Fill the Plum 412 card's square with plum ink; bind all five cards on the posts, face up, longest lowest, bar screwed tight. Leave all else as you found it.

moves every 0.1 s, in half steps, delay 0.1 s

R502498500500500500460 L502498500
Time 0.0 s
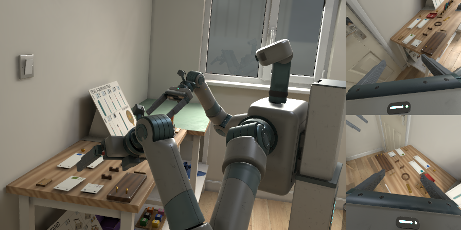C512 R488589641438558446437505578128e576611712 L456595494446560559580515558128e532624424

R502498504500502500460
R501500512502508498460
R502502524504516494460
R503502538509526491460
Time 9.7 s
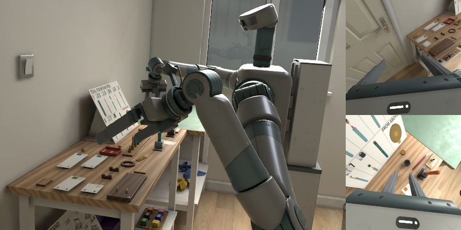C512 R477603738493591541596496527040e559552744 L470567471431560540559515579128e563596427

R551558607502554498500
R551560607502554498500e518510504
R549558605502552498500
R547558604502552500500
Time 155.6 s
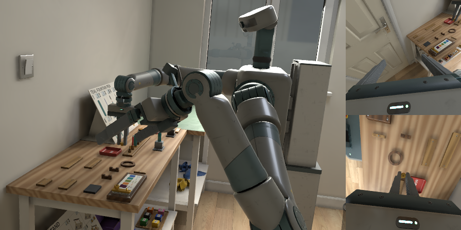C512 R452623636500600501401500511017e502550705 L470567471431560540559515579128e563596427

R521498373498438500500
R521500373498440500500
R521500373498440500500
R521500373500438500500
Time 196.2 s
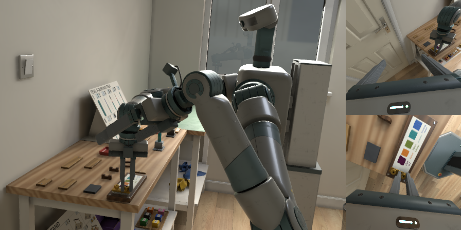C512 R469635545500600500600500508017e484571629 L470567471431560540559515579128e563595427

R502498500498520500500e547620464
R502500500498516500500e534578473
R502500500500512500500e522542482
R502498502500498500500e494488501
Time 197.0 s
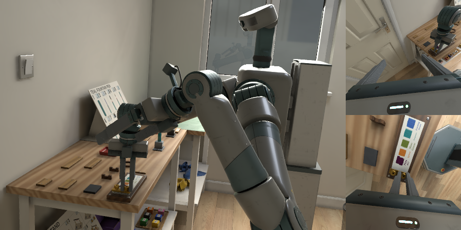C512 R469635545500600500600500497017e490589625 L470567471431560540559515579128e563595427

R502498502500498500510
R502498502500500500506
hold
hold
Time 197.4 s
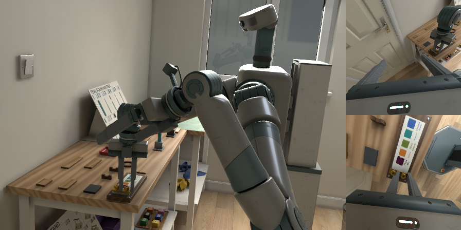C512 R469635545500600500600500498024e490588625 L470567471431560540559515579128e563595427

R504498500500492500500
R504498500500472500500e487468507
R502498500500442502500e475436516
R500496502500408502500e472426520
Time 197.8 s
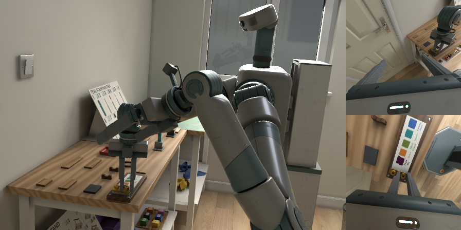C512 R469635545500600500600500503023e489587625 L470567471431560540559515579128e563595427

R502498502500382500500
R502496502500370498500
R502498500498364498500
R502498502498362500500
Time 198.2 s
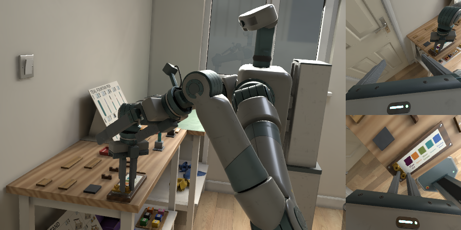C512 R469635545499600501579500562023e485576628 L470567471431560540559515579128e563595427

R502498502498376500500
R502496502500418500500
R502498500500460500500
R504498500
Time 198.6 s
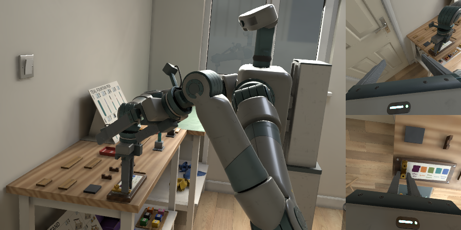C512 R469635545500600500522500597023e484572630 L470567471431560540559515579128e563595427

hold
hold
R502498500500518500477
R502498500500540500500
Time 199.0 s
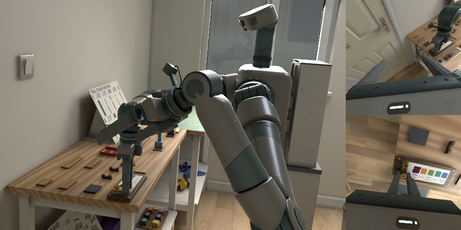C512 R469635545500600500512500599023e484571630 L470567471431560540559515579128e563595427

R502498502500568500500
R502498502500590500500
R502498502500604500500
R502498502500608500500
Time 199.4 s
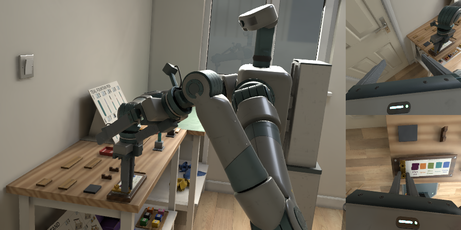C512 R469635545500600500545500589017e484573629 L470567471431560540559515579128e563595427

R502498502500610500500
R504498502500604500500
R504498500500572500500
R502498502500538500500
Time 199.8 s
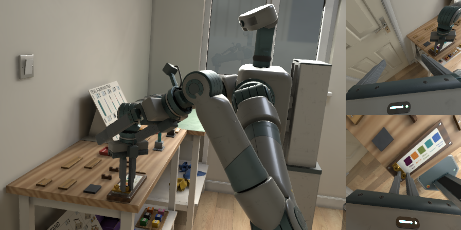C512 R469635545500600500590500545017e485577629 L470567471431560540559515579128e563595427

hold
R502498502
hold
R502498502500500500510
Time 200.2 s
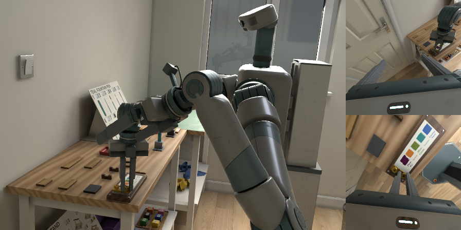C512 R469635545500600500596500529017e486578628 L470567471431560540559515579128e563595427

R502498502500500500507
hold
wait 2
R504494500
R504486500
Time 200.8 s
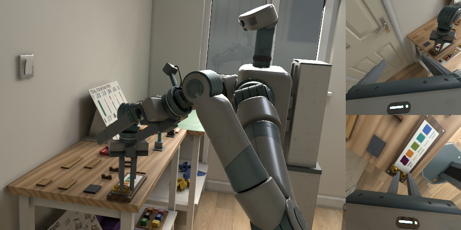C512 R469635545500600500596500529024e486578629 L470567471431560540559515579128e563595427

R504474500500500502500
R504462502500500504500
R505444506495500508500
R511428511489500513500e492480527
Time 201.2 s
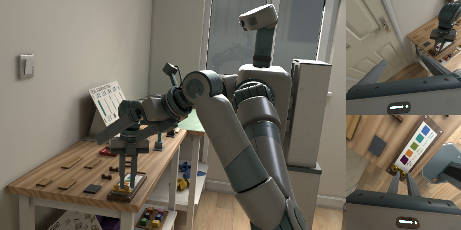C512 R469631545499600500596501529024e485576628 L470567471431560540559515579128e563595427

R517414513482500521500e492482545
R521404516480500526500
R523398518478500528500
R523402518478500528500
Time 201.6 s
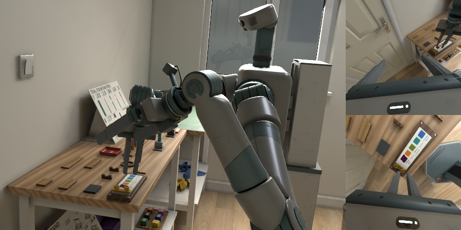C512 R471620547491599493595511529024e484572636 L470567471431560541559515579128e563595427

R519422514482500523500
R513444509489500515500
R507470507493500507500
hold
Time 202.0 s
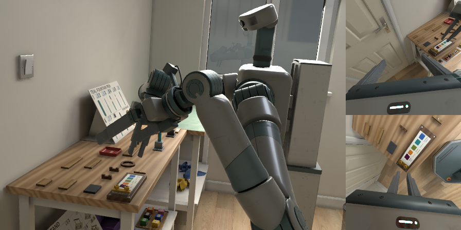C512 R474603550474594480592531526024e483568643 L470567471431560540559515579128e563595427

hold
R502498500
hold
hold
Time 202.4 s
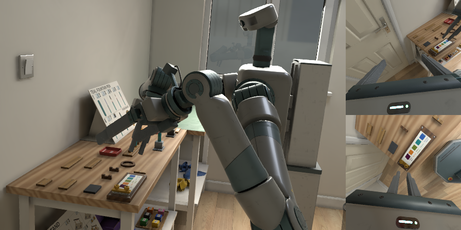C512 R474602550473594478591532525024e483567644 L470567471431560540559515579128e563595427

hold
R502498502500500500540
R502498502500500500540
R502498502500500500540
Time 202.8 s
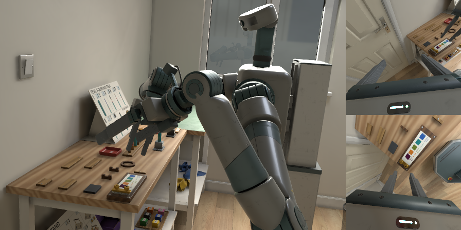C512 R474602550473594478591532525059e483567643 L470567471431560540559515579128e563595427

R504498502500500500540
R504498502500500500540
R504498500500500500524
R502498500
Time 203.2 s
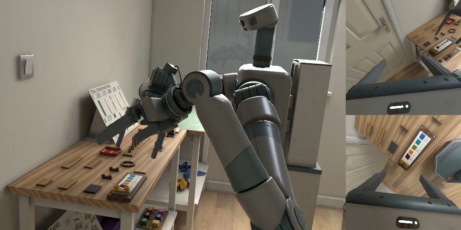C512 R474602550473594479591532526128e483567643 L470567471431560540559515579128e563595427

hold
hold
hold
hold
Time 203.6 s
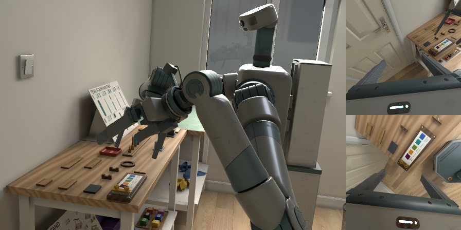C512 R474602550473594479591532526128e483567643 L470567471431560540559515579128e563595427

hold
hold
hold
hold
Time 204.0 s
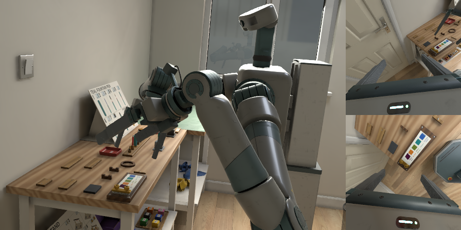C512 R474602550473594479591532526128e483567643 L470567471431560540559515579128e563595427

done
